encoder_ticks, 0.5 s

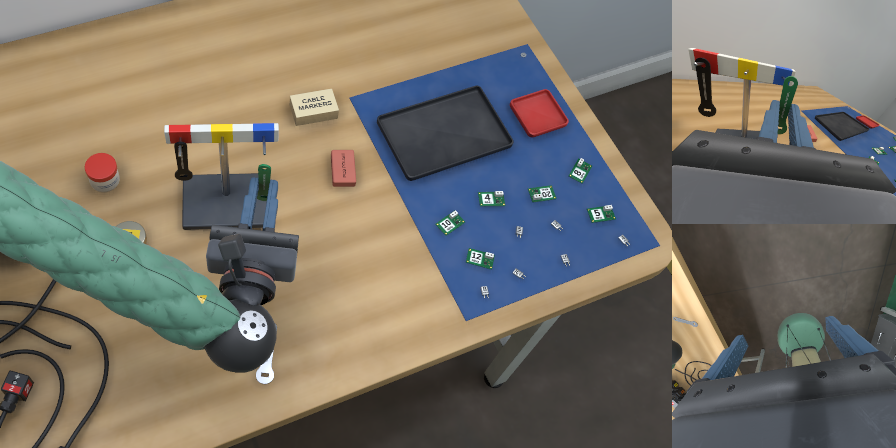R joints 96 26 -83 112 -81 97 -93, 640 51 293, 0 0 -100, 0 -100 0, 110. L joints 84 75 -111 120 -9 -104 -67, 695 617 144, 55 84 -1, 84 -55 0, 14. Torso joints 631. Camera 447 103 1113, 28 39 -88, 88 -46 8
3141,2342,1109,3327,1121,3153,994,110,3009,2906,782,3414,1942,870,1288,14,631

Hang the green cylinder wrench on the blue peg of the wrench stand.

3141,2342,1109,3326,1121,3153,994,110,3006,2906,783,3397,1933,883,1289,0,631
